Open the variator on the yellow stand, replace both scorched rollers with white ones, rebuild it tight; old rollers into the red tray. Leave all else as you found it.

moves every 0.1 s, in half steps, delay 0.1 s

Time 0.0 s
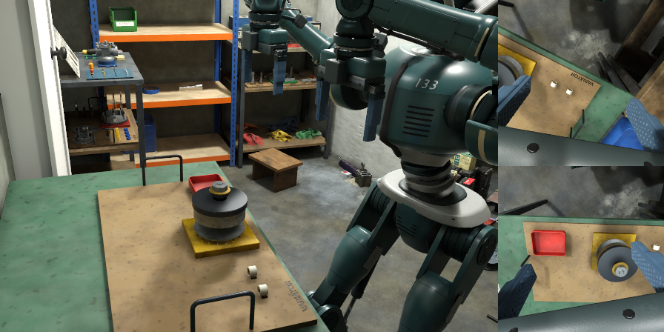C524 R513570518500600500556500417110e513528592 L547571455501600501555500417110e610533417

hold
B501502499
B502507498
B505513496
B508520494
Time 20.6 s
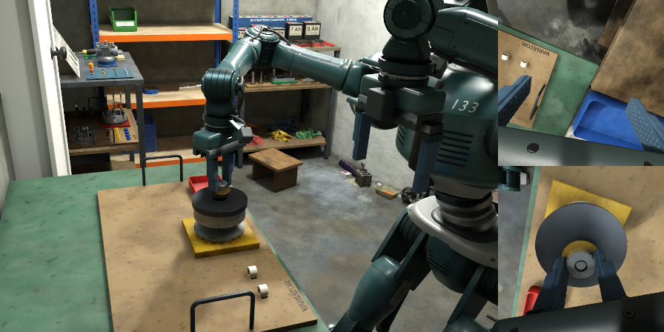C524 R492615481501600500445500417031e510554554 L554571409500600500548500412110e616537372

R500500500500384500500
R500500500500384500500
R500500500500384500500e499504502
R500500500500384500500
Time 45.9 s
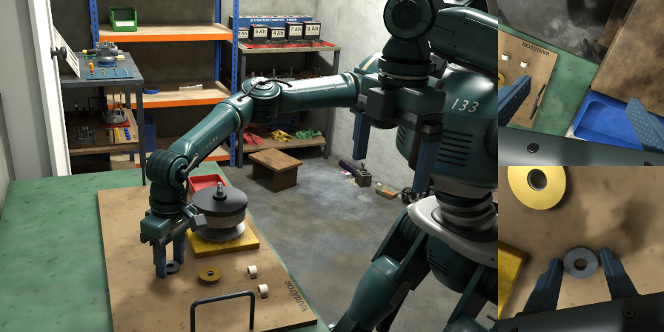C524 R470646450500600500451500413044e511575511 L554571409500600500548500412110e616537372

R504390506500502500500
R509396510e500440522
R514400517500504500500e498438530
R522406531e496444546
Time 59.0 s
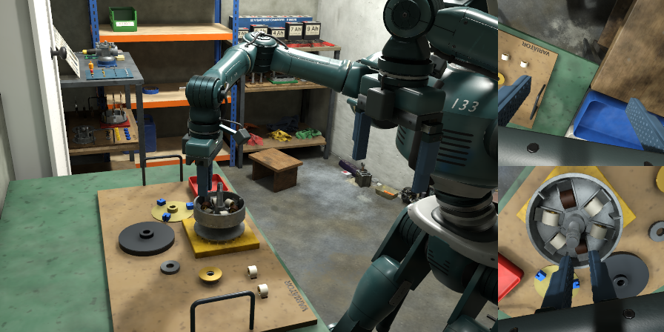C524 R484619483500600500480500402019e510557553 L554571409500600500548500412110e616537372

hold
R500516500
R500544500500498500500
R500554500
R500538500
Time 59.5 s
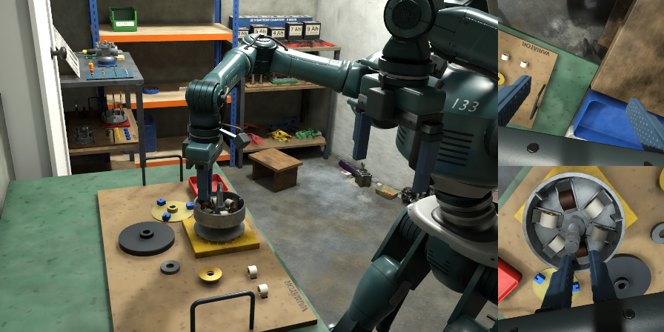C524 R484623482500600500480500402019e509559553 L554571409500600500548500412110e616537372

R500514500
hold
hold
R500500500500500500481
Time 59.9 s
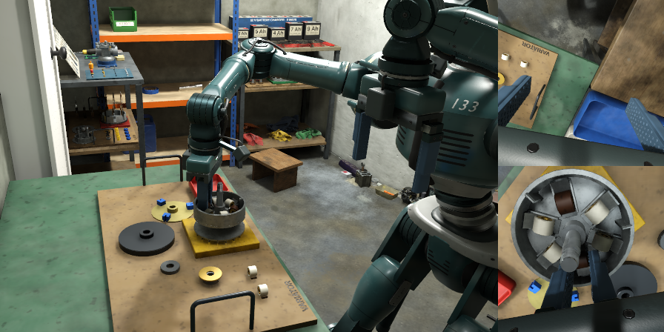C524 R484628482500600500480500402019e509561553 L554571409500600500548500412110e616537372

hold
hold
hold
R500496500
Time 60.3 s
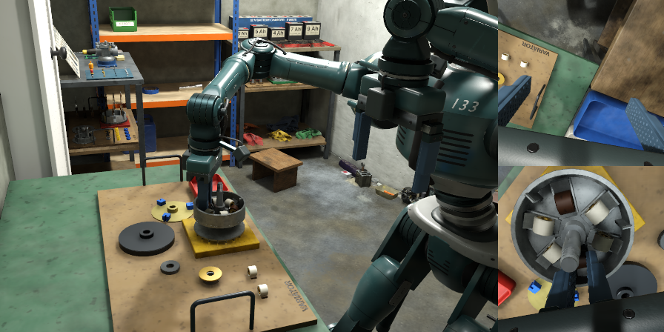C524 R484628482500600500480500402014e509561553 L554571409500600500548500412110e616537372

R500472500
R500444500e506474502
R500428500e506468501
R500430504e507468503
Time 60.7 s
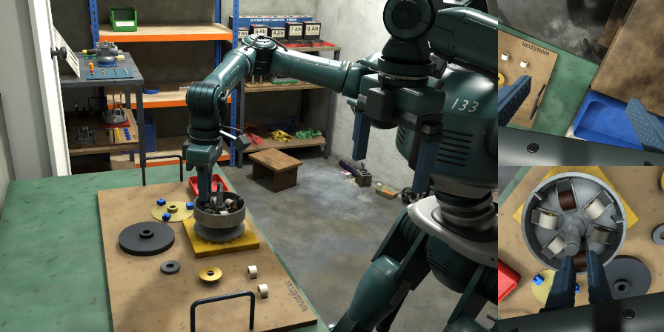C524 R484620483500600500480500402014e509558553 L554571409500600500548500412110e616537372

R499450528
R495472559
R494496586
R493512599501500498500
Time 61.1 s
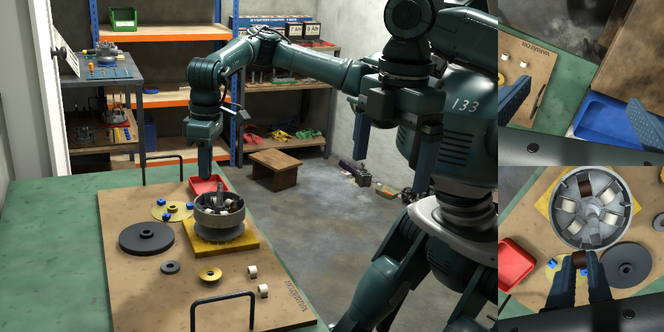C524 R483611490500600500481500402014e512554559 L554571409500600500548500412110e616537372

R494526602
R495536600
R494548595
R494556591
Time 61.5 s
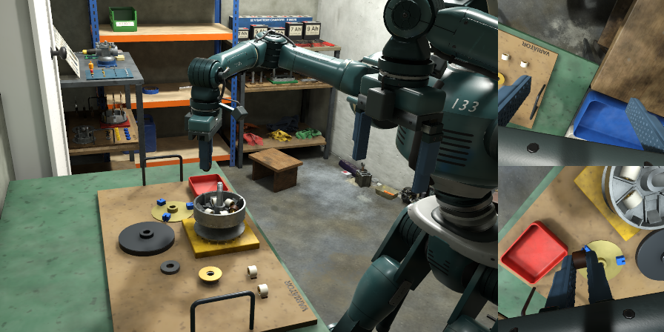C524 R482617512500600500480500402014e518559576 L554571409500600500548500412110e616537372

R495558589
R495558589
R495560589
R495556583
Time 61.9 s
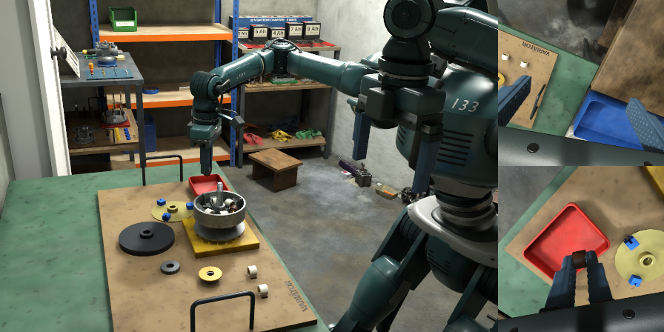C524 R480631533500600500480500402014e528568591 L554571409500600500548500412110e616537372

R497536553500502500500
R498512519
hold
hold
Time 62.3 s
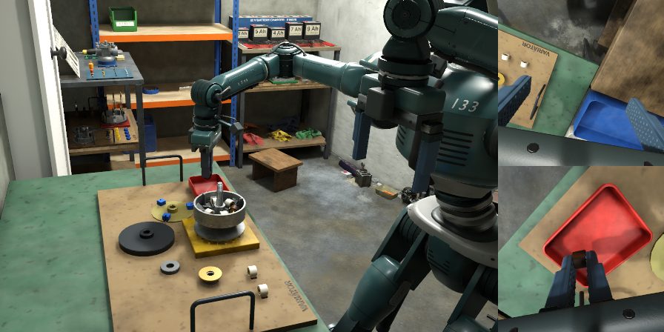C524 R480635540500600500480500402014e531570594 L554571409500600500548500412110e616537372

hold
hold
R501526498
R500548500
R500542500
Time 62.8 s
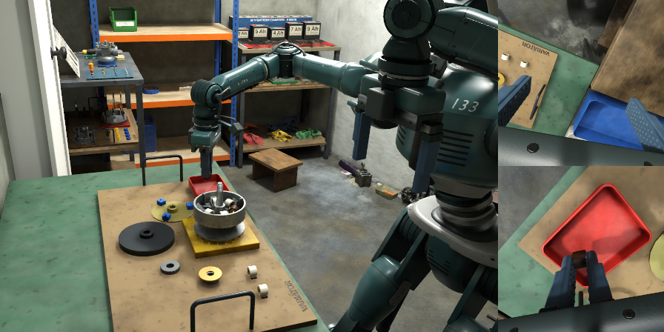C524 R480639539500600500480500402014e530570593 L554571409500600500548500412110e616537372

R500520500500500500510
R500506500499500502505
hold
hold
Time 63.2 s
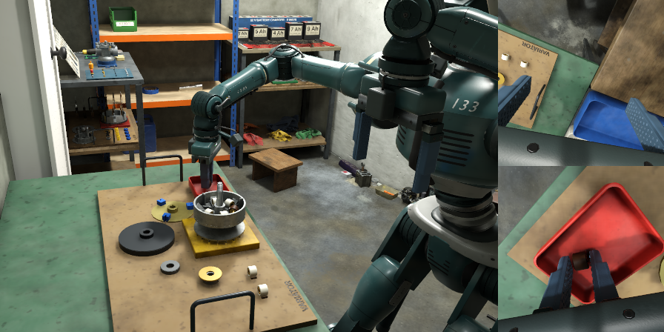C524 R480643539500600500480500402024e530571593 L554571409500600500548500412110e616537372

R500494500e501492498
R500466500
R500438496
R508432477
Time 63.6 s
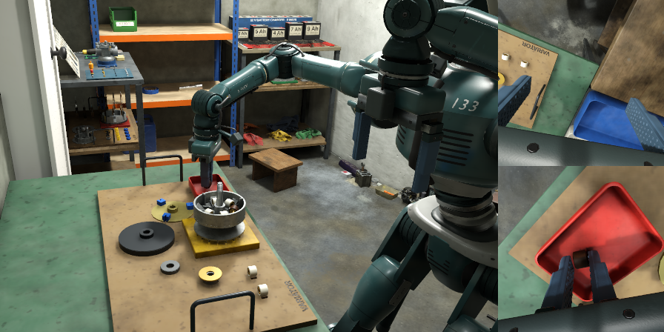C524 R480640539500600500480500402019e531570593 L554571409500600500548500412110e616537372

R516438452
R524446428
R529448412e465472459
R531452407e462466451
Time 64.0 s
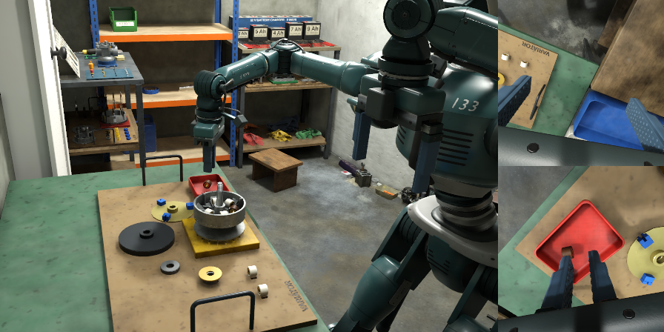C524 R483627531500600500480500402019e528567591 L554571409500600500548500412110e616537372

R532452405
R533452403
R533452403
R531454402
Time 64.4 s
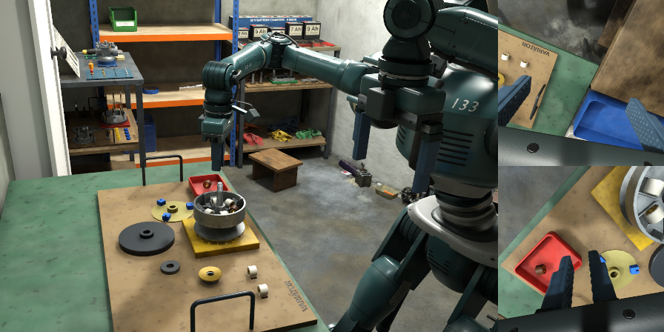C524 R490617511500600500480500402019e520560580 L554571409500600500548500412110e616537372

R531458402e471462425
R534472399e474462417
R533492403
R525538426
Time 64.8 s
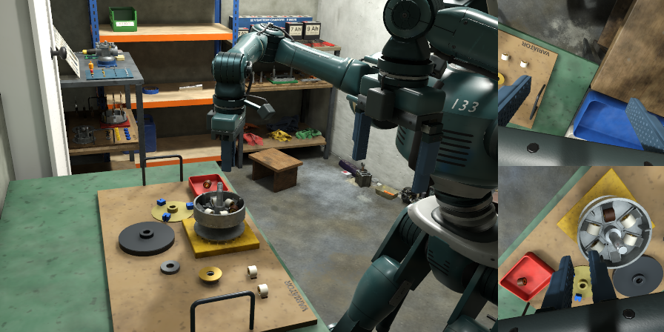C524 R496608490500600500480500402019e514553564 L554571409500600500548500412110e616537372

R512572455
R505560483
R502524496
R500502500
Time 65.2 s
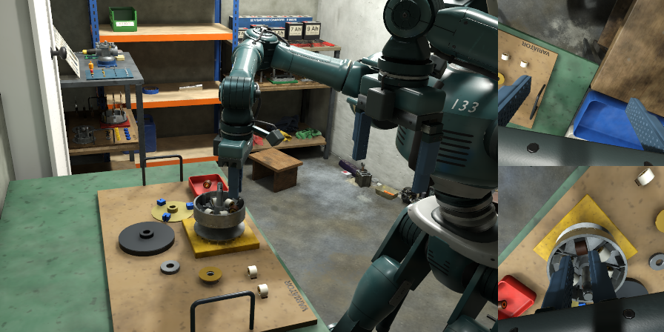C524 R500618479500600500480500402019e510555554 L554571409500600500548500412110e616537372

R500500500
R498506499
R498530499500498500500
R497554501
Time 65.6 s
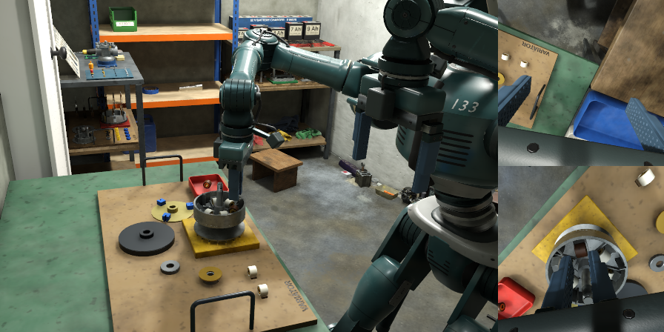C524 R500619479500600500480500402019e510555554 L554571409500600500548500412110e616537372

R499548502
R499524502
R500508500
hold
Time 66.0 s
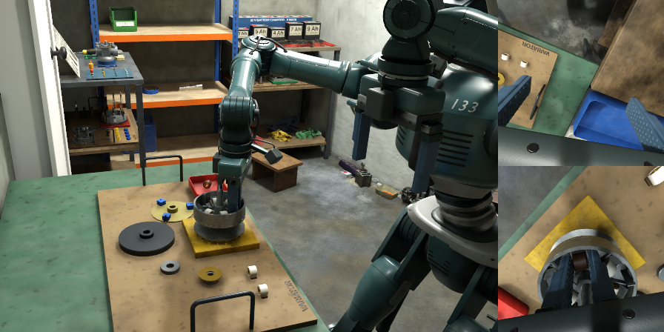C524 R500627479500600500481500402019e509559553 L554571409500600500548500412110e616537372

hold
R500500500500500500481
hold
hold
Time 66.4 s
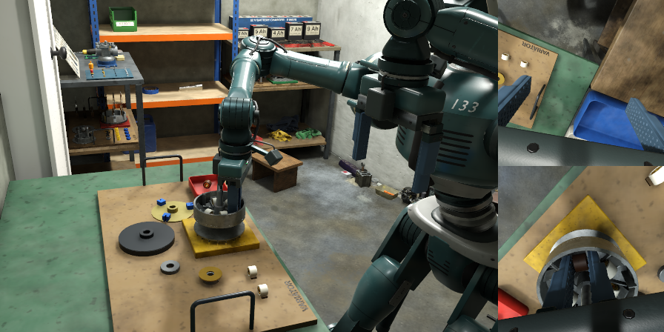C524 R500628479500600500481500402015e509559553 L554571409500600500548500412110e616537372

hold
R500496500
R500476500
R500456500e506476502
R500444500
